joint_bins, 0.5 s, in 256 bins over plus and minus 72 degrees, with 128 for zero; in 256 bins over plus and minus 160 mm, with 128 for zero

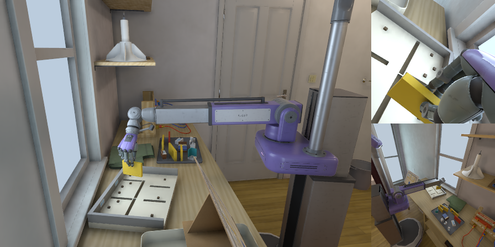R joints -4 88 232 36 -82 -82, 758 158 958, -1 -1 -100, 13 99 -2, 10, tips 15 35 122, 23 60 122, 6 58 123, -8 29 72, -17 31 64. Torso joints 692. Base. Camera 424 1119 1471, 8 -95 -30, -100 -9 1

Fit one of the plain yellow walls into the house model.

116 127 171 128 125 124 0 128 128 128 128 128 128 128 128 128 128 128 128 128 128 128 128 128 128 128
